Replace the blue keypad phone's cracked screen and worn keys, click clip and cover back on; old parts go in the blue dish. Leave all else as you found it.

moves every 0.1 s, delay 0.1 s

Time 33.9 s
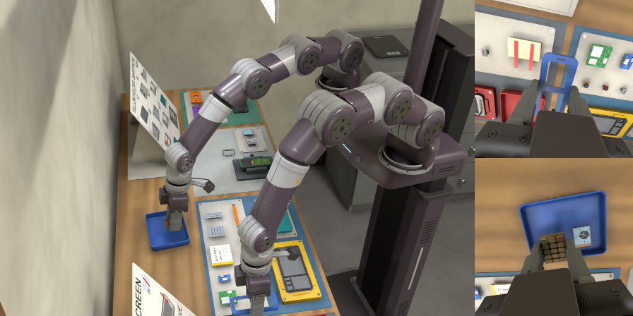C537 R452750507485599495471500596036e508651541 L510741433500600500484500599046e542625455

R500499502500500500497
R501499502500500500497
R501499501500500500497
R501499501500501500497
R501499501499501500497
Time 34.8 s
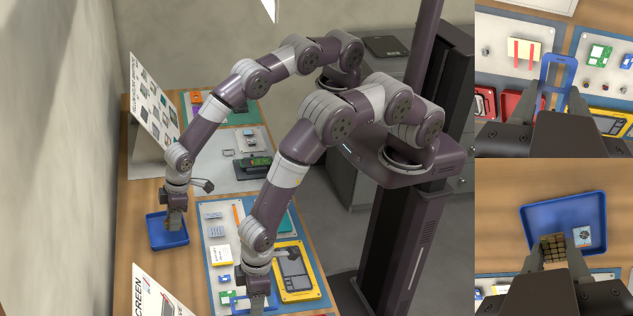C537 R452750507485599495472501596036e507651541 L510741433500600500484500599046e542625455

R501499501500500500497
R501499501500500500497
R501499502500500500497
R501499502500500500497
R501499501500500500497
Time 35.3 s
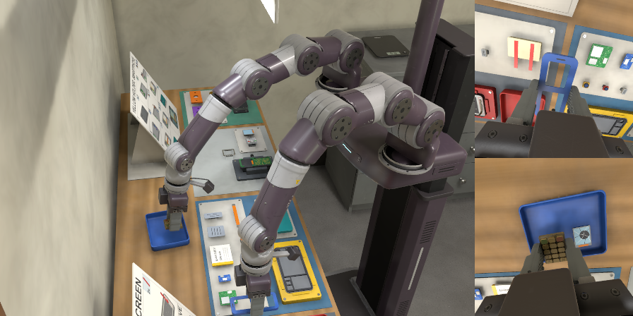C537 R452750507485599495472501596036e507651541 L510741433500600500484500599046e542625455

R501499501500500500497
R501499501500500500497
R501500501500500500497
R500504501500500501497
R500511501500500501497
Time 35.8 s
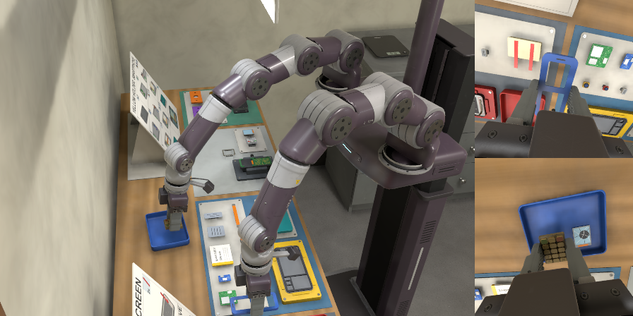C537 R452750507485599495472500596036e507652541 L510741433500600500484500599046e542625455

R501517501500500500497
R501519501499500500497
R501514501499500500497
R501508501500500500497
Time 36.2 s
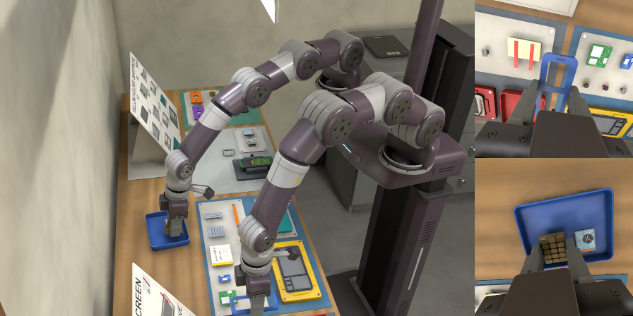C537 R452756507485599495472500596036e508659541 L510741433500600500484500599046e542625455

R501503501500500500497
R501500501500500501497
R501499502500500501497
R501499501500500500497
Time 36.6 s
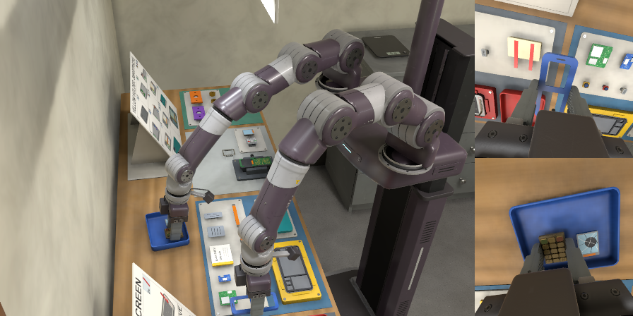C537 R452759507485599495472500596036e508661541 L510741433500600500484500599046e542625455

R501499501499500500497
R501498501499500500497
R501498502500500500497
R501499502500500500497
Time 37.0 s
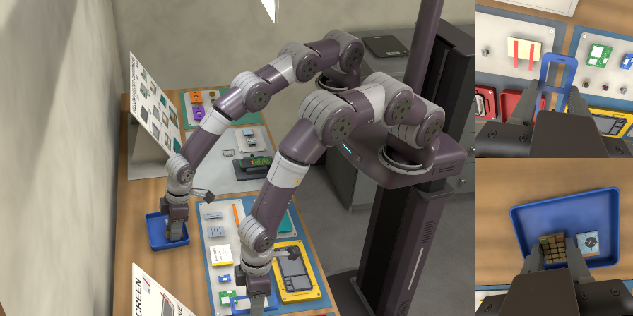C537 R452759507485599495472501596036e508661542 L510741433500600500484500599046e542625455

R501499501500500500497
R501500501500500500497
R501501501500500500509
hold
